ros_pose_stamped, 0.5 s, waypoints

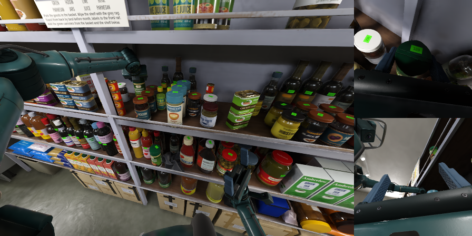R 358 -128 1114, 2 29 96, 84 -53 14, 105. L 736 344 1239, 76 29 -58, 37 -93 1, 66. Base. Head 10 35. Camera 116 16 1438, 81 14 -57, 17 -98 0
right_pose: {position: {x: 0.3577, y: -0.1279, z: 1.1144}, orientation: {x: -0.078, y: -0.122, z: -0.872, w: 0.468}}
right_gripper: {position: 0.1054}
left_pose: {position: {x: 0.7358, y: 0.3441, z: 1.2391}, orientation: {x: -0.872, y: -0.168, z: -0.453, w: 0.082}}
left_gripper: {position: 0.0658}
base: {forward: 0.0000, left: 0.0000, turn_left: 0.000}
head: {pan: 0.175, tilt: 0.611}

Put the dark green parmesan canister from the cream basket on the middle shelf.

right_pose: {position: {x: 0.3575, y: -0.1280, z: 1.1147}, orientation: {x: -0.078, y: -0.122, z: -0.872, w: 0.468}}
left_pose: {position: {x: 0.7869, y: 0.3297, z: 1.2367}, orientation: {x: -0.883, y: -0.061, z: -0.465, w: 0.021}}
left_gripper: {position: 0.0563}
base: {forward: -0.0001, left: 0.0000, turn_left: 0.000}
